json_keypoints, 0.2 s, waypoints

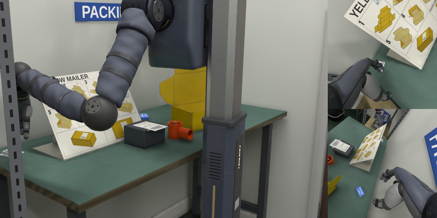R 435 -320 363, -14 -21 -97, 41 88 -25, 60, tips 15 9 124, 23 84 126, 6 84 125, -10 40 66, -21 40 59. L 445 354 110, -5 11 -99, -77 63 11, 68, tips 15 -5 124, 24 -88 125, 6 -88 125, -10 -40 67, -21 -39 59. Base. Camera -530 1227 486, 45 -86 -23, -88 -47 0
{"right": {"points": [451.7, -295.1, 479.1, 419.2, -355.2, 372.7, 451.8, -285.2, 353.1], "thumb": [15.4, 9.4, 124.1], "index": [23.4, 83.9, 125.7], "middle": [6.3, 84.2, 125.3], "ring": [-10.1, 40.1, 66.5], "little": [-21.2, 39.5, 59.2]}, "left": {"points": [450.9, 340.8, 229.1, 410.7, 381.8, 114.8, 478.4, 325.7, 105.1], "thumb": [14.9, -4.9, 124.2], "index": [23.8, -88.4, 125.1], "middle": [6.3, -88.3, 125.2], "ring": [-9.6, -40.5, 66.6], "little": [-21.0, -38.9, 59.5]}, "base": [0.0, 0.0, 0.000]}

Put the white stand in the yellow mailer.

{"right": {"points": [450.6, -321.2, 462.8, 413.5, -366.2, 350.6, 454.7, -299.2, 338.3], "thumb": [15.4, 9.2, 124.1], "index": [23.4, 84.0, 125.7], "middle": [6.3, 84.6, 125.3], "ring": [-10.2, 40.1, 66.6], "little": [-21.7, 39.7, 58.6]}, "left": {"points": [475.1, 338.2, 215.3, 446.1, 377.8, 97.3, 510.5, 317.7, 94.2], "thumb": [15.0, -5.3, 124.1], "index": [23.7, -88.5, 124.9], "middle": [6.3, -88.5, 125.2], "ring": [-9.6, -40.3, 66.9], "little": [-20.9, -38.9, 59.5]}}
